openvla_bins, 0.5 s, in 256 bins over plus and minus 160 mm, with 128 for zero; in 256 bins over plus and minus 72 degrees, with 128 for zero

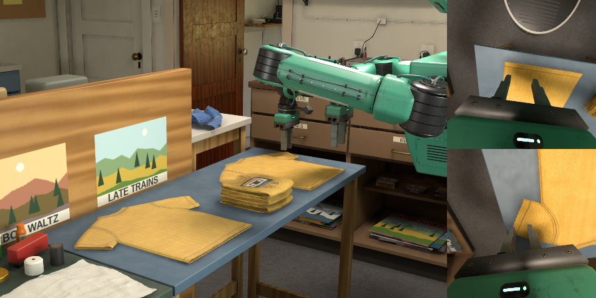R 224 -12 2198, -1 97 25, -55 21 -81, 26. L 365 -24 1964, -2 97 26, -57 20 -80, 46. Base. Camera 579, 1 -97 -25

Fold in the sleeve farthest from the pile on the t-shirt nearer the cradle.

128 128 128 128 128 128 60 143 161 158 128 128 128 60 128 128 128
